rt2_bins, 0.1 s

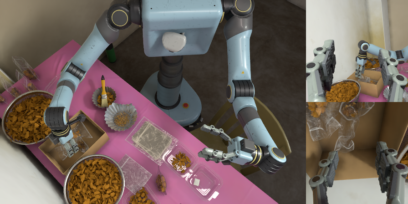R 509 -501 110, 21 -13 -97, 69 72 5, 58. L 599 6 422, -25 -92 29, -96 20 -20, 66. Camera 786 -151 1081, -43 2 -90, 6 100 0

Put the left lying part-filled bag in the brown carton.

0 129 133 145 128 119 129 112 128 128 128 128 128 128 92
